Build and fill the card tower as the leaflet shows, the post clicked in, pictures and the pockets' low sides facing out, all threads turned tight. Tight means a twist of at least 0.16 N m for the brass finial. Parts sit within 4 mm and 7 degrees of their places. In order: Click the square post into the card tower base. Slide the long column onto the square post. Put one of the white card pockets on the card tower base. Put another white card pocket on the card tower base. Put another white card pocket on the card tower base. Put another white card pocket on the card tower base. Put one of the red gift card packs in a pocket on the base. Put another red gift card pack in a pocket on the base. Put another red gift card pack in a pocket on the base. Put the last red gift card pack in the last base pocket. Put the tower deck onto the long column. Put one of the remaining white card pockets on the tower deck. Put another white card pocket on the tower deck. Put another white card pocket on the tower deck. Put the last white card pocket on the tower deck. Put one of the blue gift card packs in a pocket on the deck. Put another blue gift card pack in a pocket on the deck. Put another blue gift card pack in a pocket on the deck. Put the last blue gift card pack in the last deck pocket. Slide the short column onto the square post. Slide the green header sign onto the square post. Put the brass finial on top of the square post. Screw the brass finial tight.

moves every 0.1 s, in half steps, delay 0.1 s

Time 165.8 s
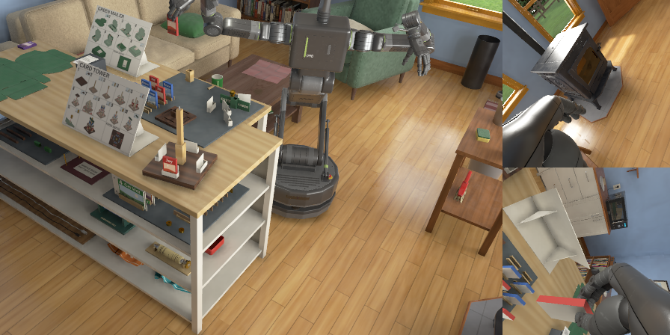C536 R429683774452581534442500419007t515536625i524559625m507559626r490543556l478542551e471705821 L710719756500600500457500590096t515512623i521394624m504394625r487393622l472396602e745715824

B503502498
B510509491
B521519482
B532529473
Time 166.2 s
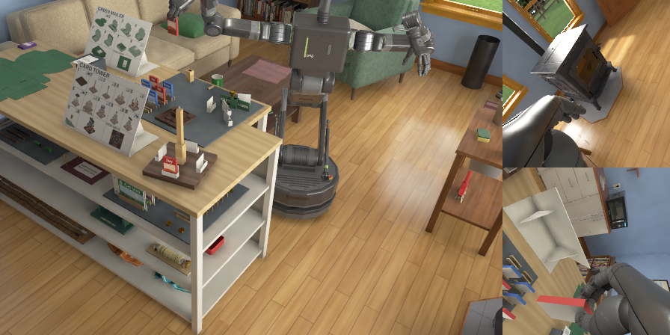C536 R429683775453581534441500419007t515536625i524559625m507559626r490543556l478542551e472705821 L710718754500600500457500590096t515512623i521394624m504394625r487393622l472396602e746715821

B541536467
B546540463
B548541461
B546539462
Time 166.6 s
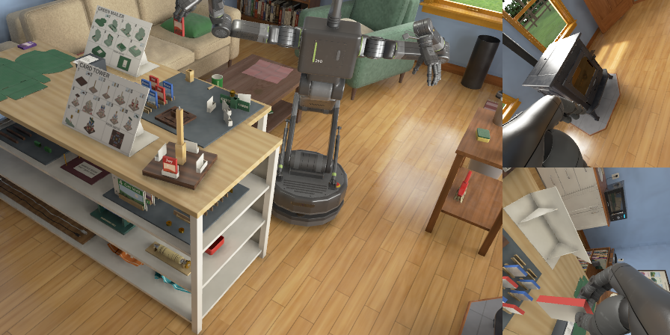C536 R438682773456581539434500425007t515536625i524559625m507559626r490543556l478542551e484705816 L715719728500600500466500594096t515512623i521394624m504394625r487393622l472396602e757715792

B540535466
R499504502 B532529473
B522520481
B511509491
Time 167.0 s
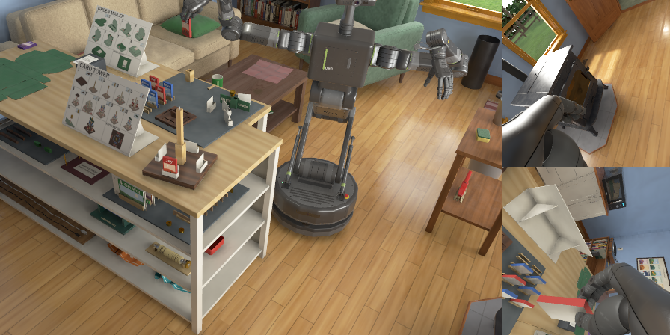C536 R446683772460581543427500432007t515536625i524559625m507559626r490543556l478542551e496705810 L717719698500600500475500597096t515512623i521394624m504394625r487393622l472396602e765715759

B506504496
B511505497
B523511494
B535517491
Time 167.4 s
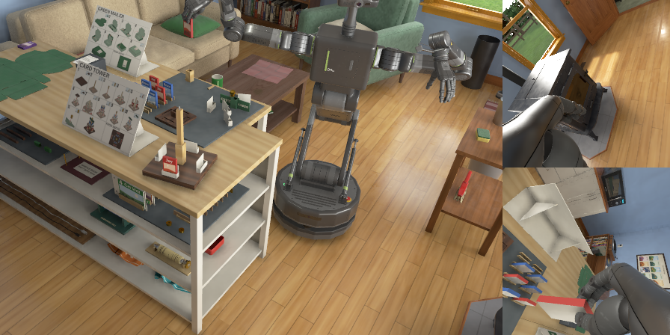C536 R447683772461581543426500433007t515536625i524559625m507559626r490543556l478542551e498705808 L717718693500600500477500597096t515512623i521394624m504394625r487393622l472396602e767715751

B545522488
B552525486
B556527485
B560529484
